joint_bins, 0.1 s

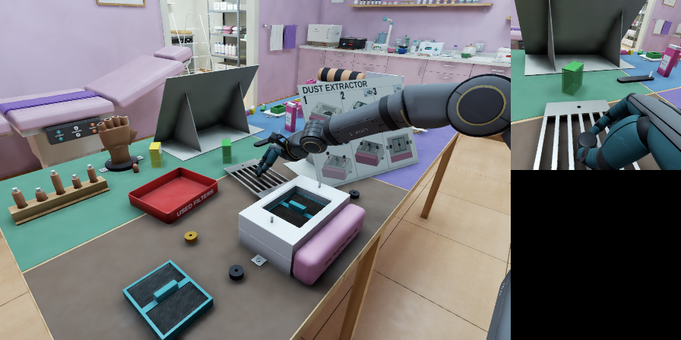R joints 12 60 14 62 132 -12 -90, 745 -25 42, 42 42 -81, 72 -70 0, 10, tips 12 24 104, 13 55 105, 6 38 53. Torso joints 513. Base. Camera 254 505 428, 61 -63 -47, -71 -70 2

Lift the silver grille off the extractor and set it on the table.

128 128 128 128 128 128 128 0 128 128 128 128 128 128 128 128 128 128 128 128 128
